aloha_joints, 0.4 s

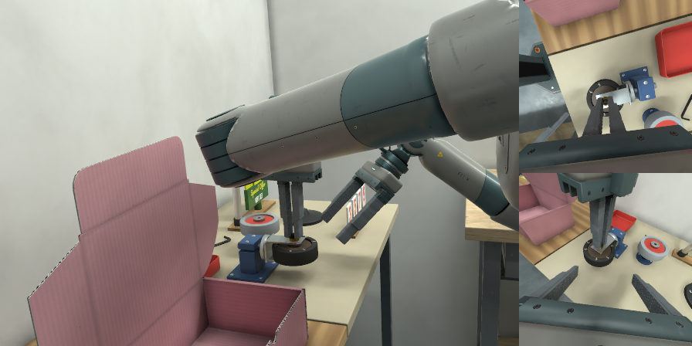R joints -16 20 21 141 -131 84 -21, 442 -302 97, 63 36 -68, 50 -87 0, 128. L joints 73 -14 -87 74 -108 92 -10, 515 -230 108, 0 1 -100, 99 -11 0, 12. Torso joints 869. Base. Camera 170 715 494, 39 -89 -24, -92 -38 -8
[1.278, -0.241, -1.524, 1.285, -1.878, 1.604, -0.169, 0.10, -0.272, 0.341, 0.365, 2.453, -2.280, 1.472, -0.365, 1.00, 0.869, 0.000, 0.000, 0.000]

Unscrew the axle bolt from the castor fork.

[1.211, -0.245, -1.437, 1.288, -1.973, 1.677, 0.845, 0.00, -0.272, 0.341, 0.365, 2.452, -2.281, 1.471, -0.366, 1.00, 0.869, 0.000, 0.000, 0.000]
